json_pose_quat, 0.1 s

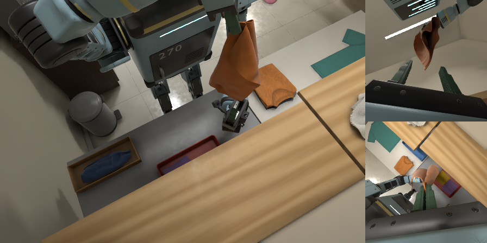R 345 5 693, 22 30 -93, 81 -58 1, 3. L 390 44 398, 0 -4 100, 55 -84 -4, 65. Base. Camera 610 -234 1045, -35 13 -93, 47 88 -6
{"right": {"position": [0.345, 0.005, 0.693], "rotation": [0.085, -0.872, -0.450, -0.172], "gripper": 0.003}, "left": {"position": [0.390, 0.044, 0.398], "rotation": [0.285, 0.004, 0.020, -0.958], "gripper": 0.065}, "base": [0.000, 0.000, 0.000]}

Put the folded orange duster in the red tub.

{"left": {"position": [0.389, 0.044, 0.414], "rotation": [0.284, 0.004, 0.020, -0.958]}}
